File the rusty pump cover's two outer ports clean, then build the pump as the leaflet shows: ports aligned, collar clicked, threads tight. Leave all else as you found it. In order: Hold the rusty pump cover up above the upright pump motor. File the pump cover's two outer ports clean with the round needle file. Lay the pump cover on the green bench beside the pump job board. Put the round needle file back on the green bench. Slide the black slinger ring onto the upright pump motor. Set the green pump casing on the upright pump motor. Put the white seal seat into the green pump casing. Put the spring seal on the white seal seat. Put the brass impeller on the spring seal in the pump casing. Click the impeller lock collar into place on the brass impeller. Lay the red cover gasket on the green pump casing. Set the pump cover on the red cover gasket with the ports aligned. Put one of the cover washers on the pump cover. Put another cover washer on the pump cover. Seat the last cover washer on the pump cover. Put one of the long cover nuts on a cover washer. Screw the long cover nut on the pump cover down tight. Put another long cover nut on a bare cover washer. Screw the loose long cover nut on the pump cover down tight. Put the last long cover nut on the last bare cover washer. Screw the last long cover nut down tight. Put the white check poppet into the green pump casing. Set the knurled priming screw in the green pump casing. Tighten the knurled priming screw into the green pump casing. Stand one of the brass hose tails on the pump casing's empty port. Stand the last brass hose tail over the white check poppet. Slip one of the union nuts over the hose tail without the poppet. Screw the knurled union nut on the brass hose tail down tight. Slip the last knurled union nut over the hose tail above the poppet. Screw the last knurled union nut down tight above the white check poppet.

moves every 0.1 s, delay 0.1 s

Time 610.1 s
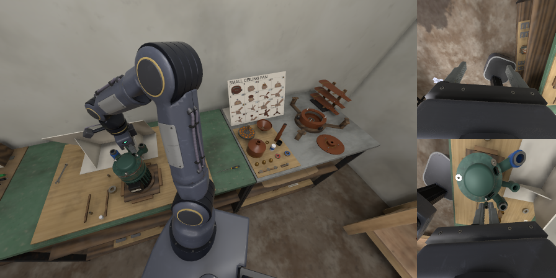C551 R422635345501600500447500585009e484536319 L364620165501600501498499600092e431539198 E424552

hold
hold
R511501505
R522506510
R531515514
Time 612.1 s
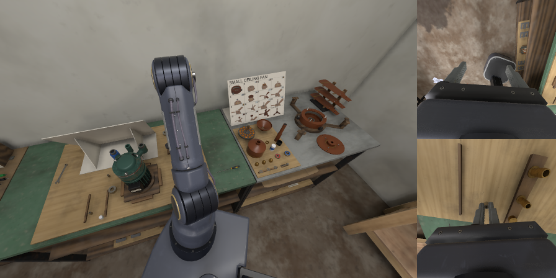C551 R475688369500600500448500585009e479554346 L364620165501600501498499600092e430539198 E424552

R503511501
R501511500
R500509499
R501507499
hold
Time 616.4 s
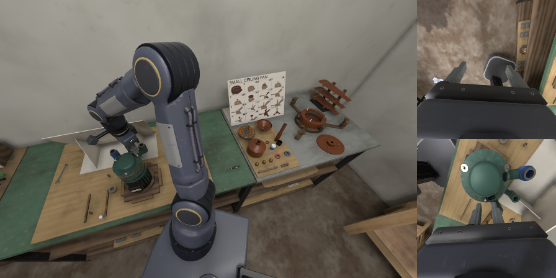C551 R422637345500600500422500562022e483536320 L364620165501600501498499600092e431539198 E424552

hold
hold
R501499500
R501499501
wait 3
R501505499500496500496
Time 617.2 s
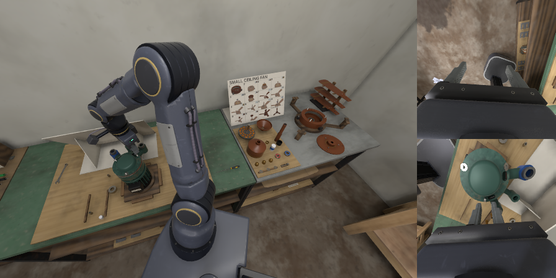C551 R422637346500600500422500562022e483536320 L364620165501600501498499600092e431539198 E424552

R501509498500492500500
R501509498500492500500
R501507499500495501500
R502507499
R501506500
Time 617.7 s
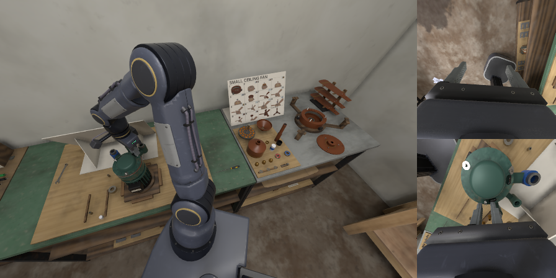C551 R422641345500600500416500554018e481537320 L364620165501600501498499600092e431539198 E424552

R501503500
hold
R501499499500500500500
R501499499500500500497
hold
R501499500500500500497
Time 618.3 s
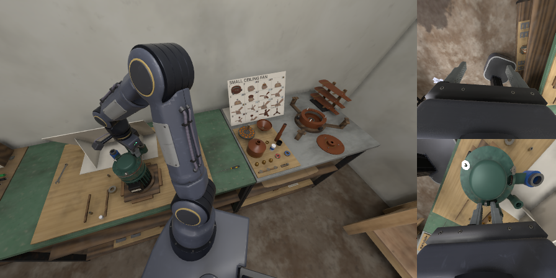C551 R422643345500600500416500554018e480537321 L364620165501600501498499600092e431539198 E424552

hold
R501500500500500500497
hold
R501499499500500500497
hold
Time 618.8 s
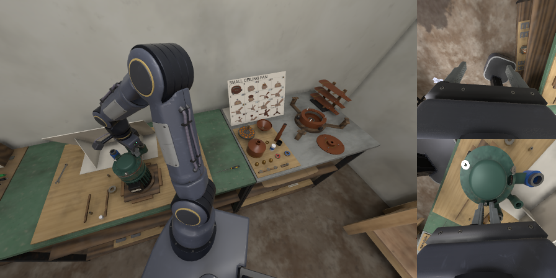C551 R422643345500600500416500554009e480537321 L364620165501600501498499600092e431539198 E424552

R500499500500500500497
hold
hold
R501500500500500501497
hold
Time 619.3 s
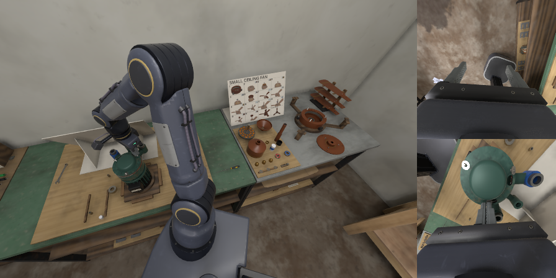C551 R422642345500600500416500554000e480537321 L364620165501600501498499600092e430539198 E424552

hold
R501494500
R501488500
R501486499
R501489499
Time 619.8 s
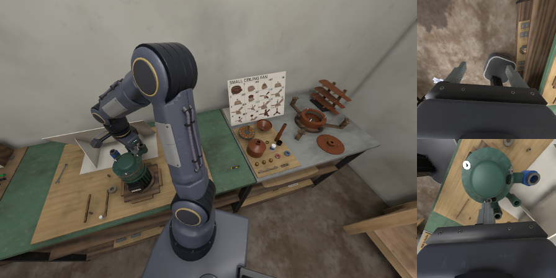C551 R422639345500600500416500554000e483536320 L364620165501600501498499600092e431539198 E424552

R501493499
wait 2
R501500500
R501500500500499500526
R500500500500494500500
R500500500500488500500
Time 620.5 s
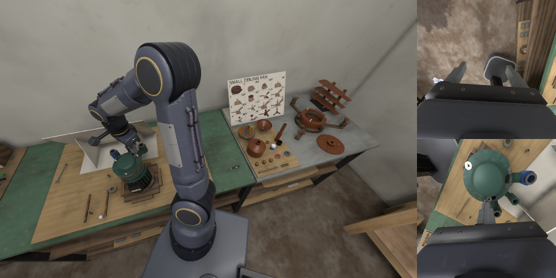C551 R422637345500600500415500553000e483536320 L364620165501600501498499600092e431539198 E424552

R500501500500484500500
R499501499501482500500
R499501499501482500500
R499501500500483500500
R499501500500483500500
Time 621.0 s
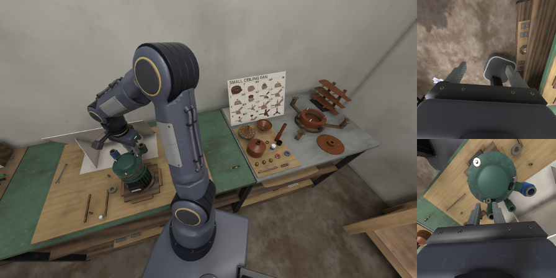C551 R421638345500600500403500525026e482537321 L364620165501600501498499600092e431539198 E424552

R499501500500483500500
R500501500500485500500
R500500500500488500500
R500500499500493500500
hold
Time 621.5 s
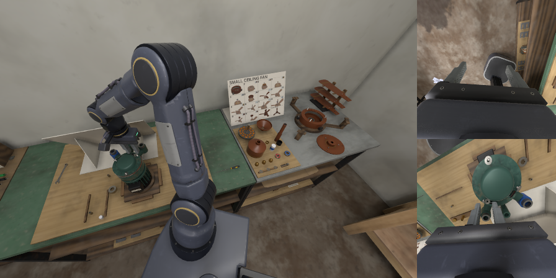C551 R421639346500600500400500498026e481537321 L364620165501600501498499600092e431539198 E424552

hold
hold
R501499500500500501497
R501499500500500501497
R502499500500500500500
R501499499500500500497
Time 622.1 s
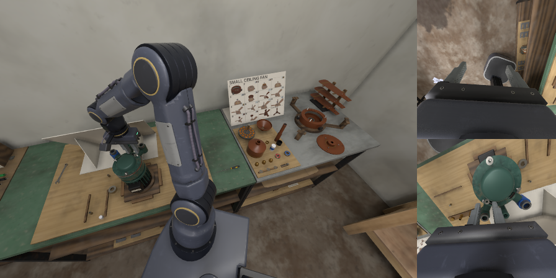C551 R421639345500600500400500498023e482537321 L364620165501600501498499600092e431539198 E424552

hold
R501499499500500500497
R501500500
R501500500500500500497
hold
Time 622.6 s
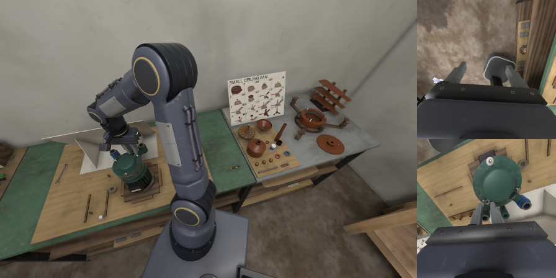C551 R421639345500600500400500498014e482537321 L364620165501600501498499600092e431539198 E424552

R501499500500500500497
hold
R501499499500500500497
hold
R501499500500500500497
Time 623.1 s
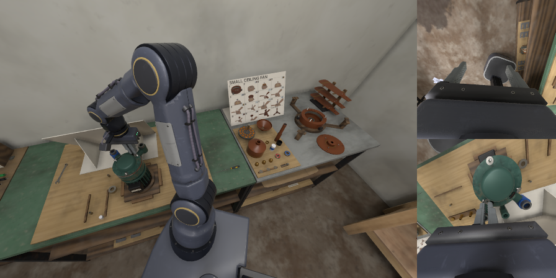C551 R421639345500600500400500498006e482537321 L364620165501600501498499600092e431539198 E424552

hold
R501500500
R501502501500497500500
R500505503500491500500
R499507505500489500500
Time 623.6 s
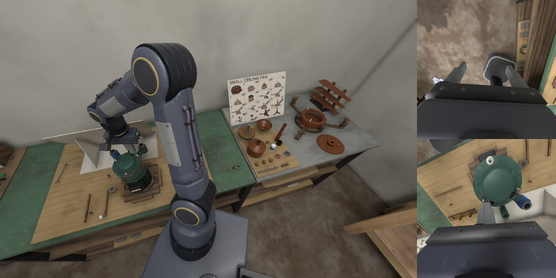C551 R421639346500600500400500494000e481537322 L364620165501600501498499600092e431539198 E424552

R499507504500491500500
R500507503500494501500
R501508501
R501508500
R501506499
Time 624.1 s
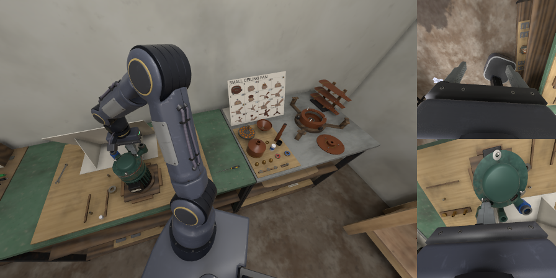C551 R420644348500600499402500482000e478538323 L364620165501600501498499600092e431539198 E424552

R501504500501500500500
hold
hold
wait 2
R502501501
R502501502
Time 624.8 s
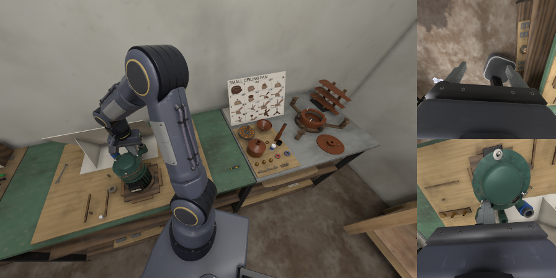C551 R420645348500600500402500482000e477539323 L364620165501600501498499600092e431539199 E424552

R502501503
hold
R502500502
R502499502
R501497501500501500522
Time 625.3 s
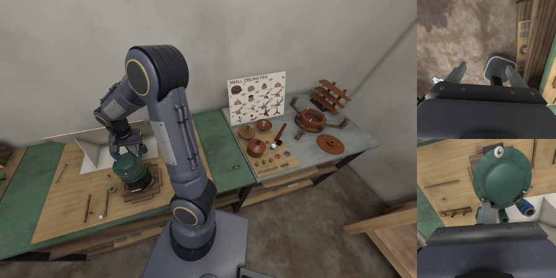C551 R420645349500600500402500482000e477539324 L364620165501600501498499600092e431539198 E424552

R501491498500504500500
R501486496500507500500
R502489496500510500500
R502494496500511500500
R502498496500507500500
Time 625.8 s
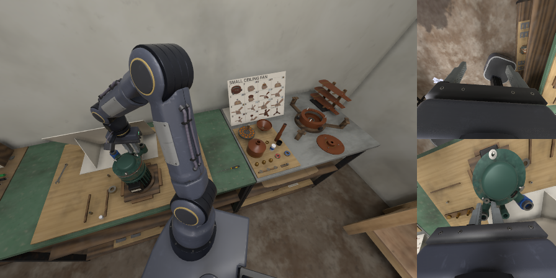C551 R421641347500600500400500496022e480538322 L364620165501600501498499600092e431539198 E424552

R501499498
hold
hold
R500502501500497500500
R500504502500495500497
R500506501500496500500
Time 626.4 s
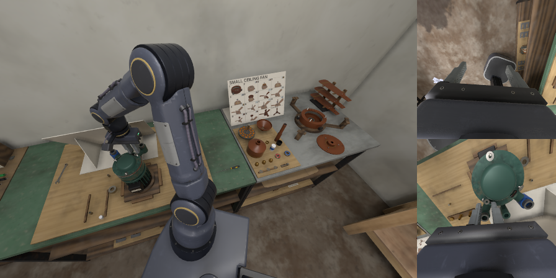C551 R420642348500600500400500494022e479538322 L364620165501600501498499600092e431539198 E424552

R500506500
R501506500
R501506500
hold
hold
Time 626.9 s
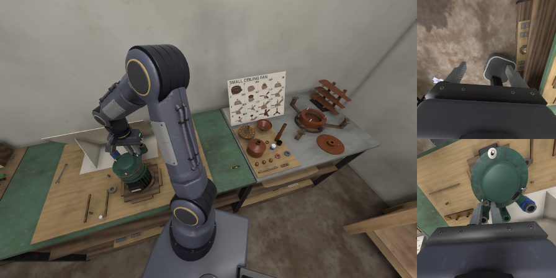C551 R420645348500600500400500493019e477538323 L364620165501600501498499600092e431539198 E424552

hold
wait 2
R501502499
R501503499500500500497
R501502500500500500497
R501501500500500500497
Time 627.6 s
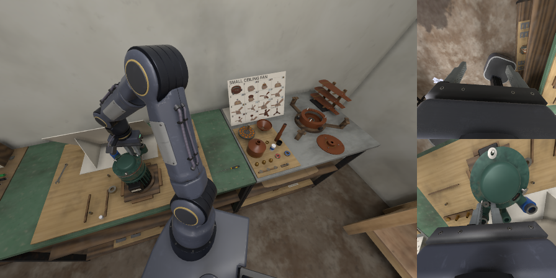C551 R420646348500600500400500493019e477539323 L364620165501600501498499600092e431539198 E424552

R501501500500500500497
R501501500500500500497
R501501500500500500497
hold
R501501500500500500497
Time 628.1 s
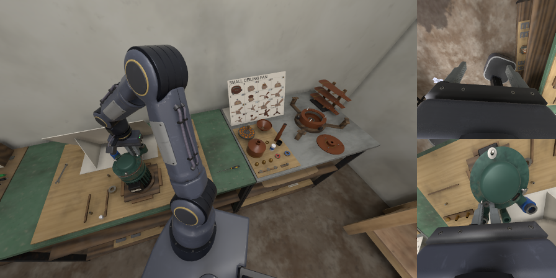C551 R420646348500600500400500493014e477539323 L364620165501600501498499600092e430539198 E424552

hold
R501501500500500500497
R501501500500500500497
R501501500500500500497
R501501500500500500497
R501501500500500500497
R501501500500500500497
R502499500500500500497
R502491499500500500497
R502483499500502500497
R502484498500508500497
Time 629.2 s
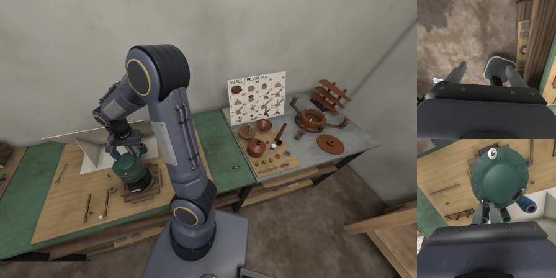C551 R420642348500600500400500494014e479538322 L364620165501600501498499600092e431539198 E424552

R502491498500514500497
R502496498500517500497
R503497497500518500500
R503496497500518500500
R503496497500517500497
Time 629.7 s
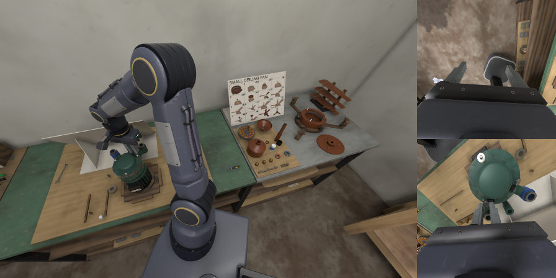C551 R421639346500600500403500524014e481537321 L364620165501600501498499600092e431539198 E424552

R503496497500517500497
R503497497500518500497
R503496497500518500497
R503496497500517500500
R503497498500515500497
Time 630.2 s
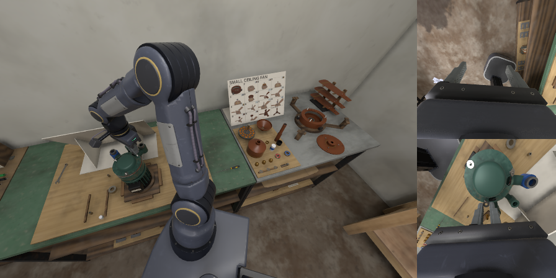C551 R422638345500600500415500553014e483536320 L364620165501600501498499600092e431539198 E424552

R503498498500512500497
R502498499500506500500
R501499499
hold
R501500499500500500500
R501500500
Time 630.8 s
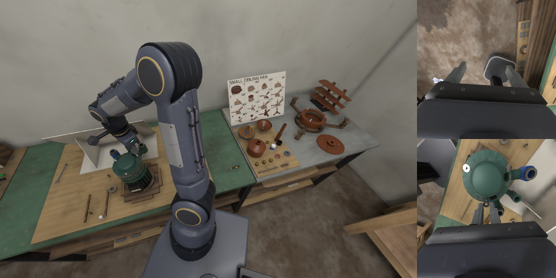C551 R423637345500600500422500563014e484536320 L364620165501600501498499600092e431539198 E424552

R503505502
R504510504
R503510503
R502508501
hold
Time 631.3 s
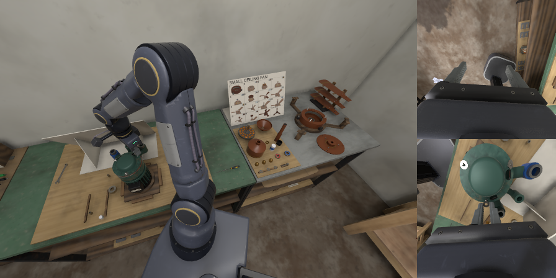C551 R424641346500600500422500562014e482537321 L364620165501600501498499600092e431539198 E424552

hold
hold
R501500500500500500497
R500501500500500500497
R500502500
hold
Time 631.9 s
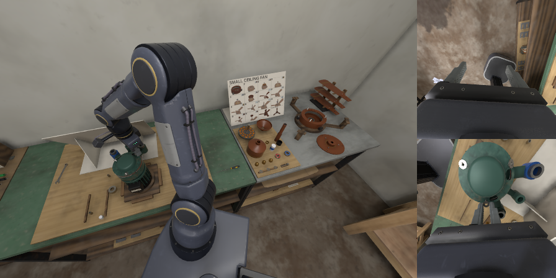C551 R423642346500600500422500562014e481537321 L364620165501600501498499600092e431539198 E424552

R501501499
R501501499
R501501500
hold
hold
R501502500
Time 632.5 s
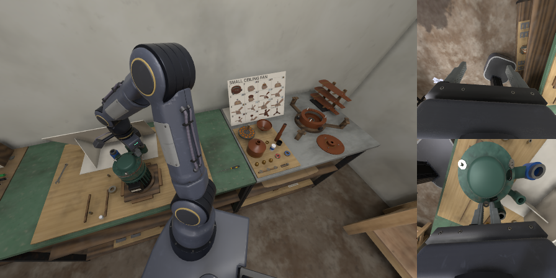C551 R424643346500600499422500562014e481537321 L364620165501600501498499600092e431539198 E424552

R501505500
R501506500
R501505500
hold
hold
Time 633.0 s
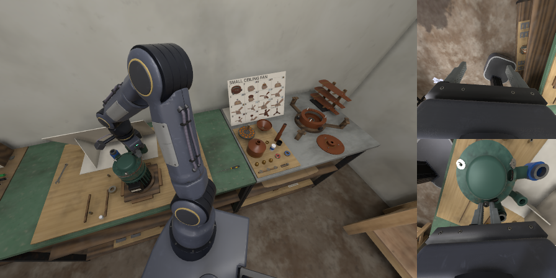C551 R424645346500600500422500562014e479537321 L364620165501600501498499600092e431539198 E424552

hold
R501499500500500500510
R501499500500500500508
hold
hold
R501496499
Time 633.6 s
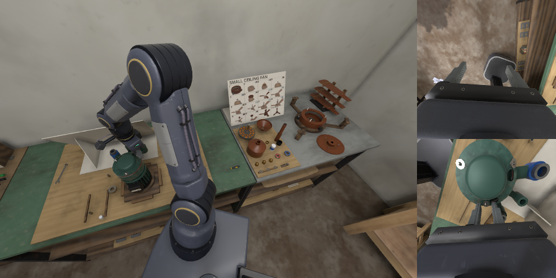C551 R424645346500600499422500562022e479537321 L364620165501600501498499600092e431539198 E424552

R501491499
R500485499
R499481499
R492483497500497500509
R481490494500491500500
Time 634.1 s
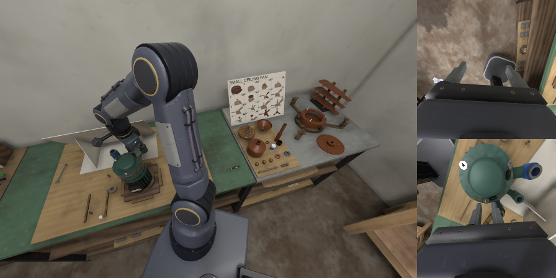C551 R423639346500600500422500562022e482536320 L364620165501600501498499600092e431539198 E424552

R471496491500485500500e477503498
R466500489500484500500
R465500489501484500500
R467500490500484500500
R473500491500487501500
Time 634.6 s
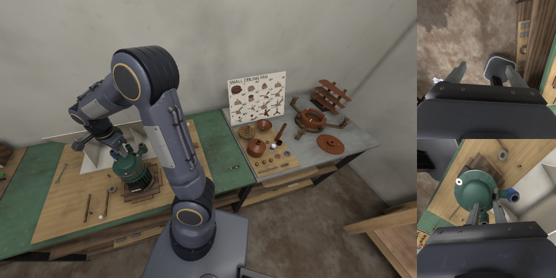C551 R407637341501600500408501540031e469539320 L364620165501600501498499600092e431538198 E424552

R478500493500490501500
R487499496500494501500
R495499498500497500500
hold
hold
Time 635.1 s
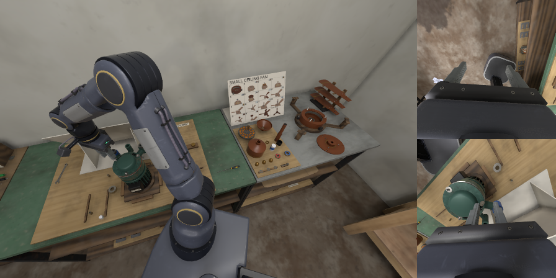C551 R398638339500600500404500527031e464541320 L364620165501600501498499600092e431538198 E424552

R501505501
R500510501
R500509501
R501505500
R502502500
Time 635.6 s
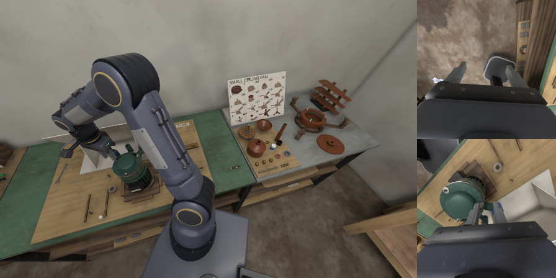C551 R398641339500600500404500527031e463542321 L364620165501600501498499600092e431538198 E424552

R502502500
R501502500
R501502499
R501501499
hold
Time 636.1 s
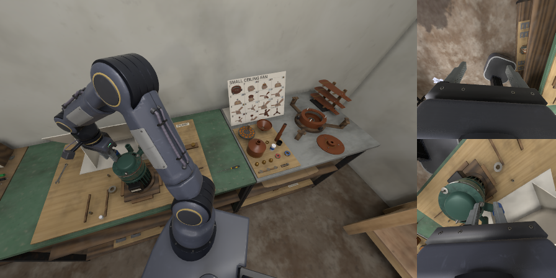C551 R398642339500600500404500527031e462542321 L364620165501600501498499600092e431538198 E424552

R501500500
R501501500
hold
hold
hold
R503487500500500500497
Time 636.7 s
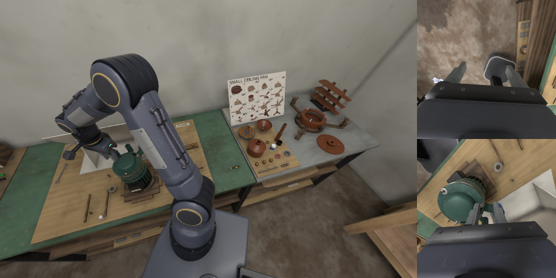C551 R398643339500600500404500527031e462542321 L364620165501600501498499600092e431538198 E424552

R507477502500501500497
R522481508500503501500
R539492514500505500500
R550498519500506500500
R552501520500506500500
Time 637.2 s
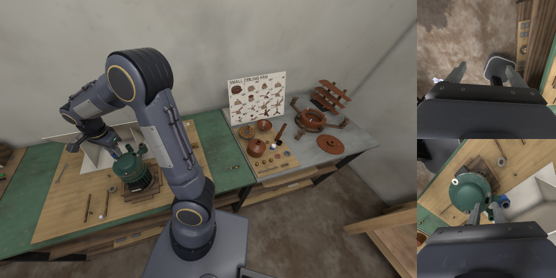C551 R410636343500600500405500532028e476538321 L364620165501600501498499600092e431538198 E424552

R553503520500506500500
R551505519500506499500
R548515518500505499500
R543526516500505500497
R541534515500505500500
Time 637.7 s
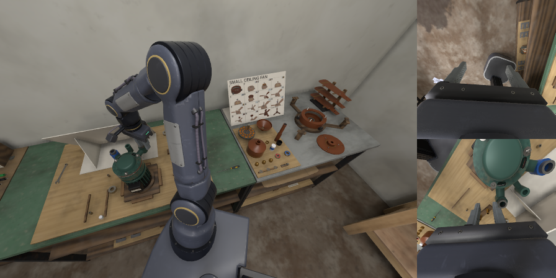C551 R436641354500600500409500542028e489536320 L364620165501600501498499600092e430539198 E424552

R539537514500504500500
R538538513500504500500
R537537514501504500500
R538538514501505500500
R538539514500505500500
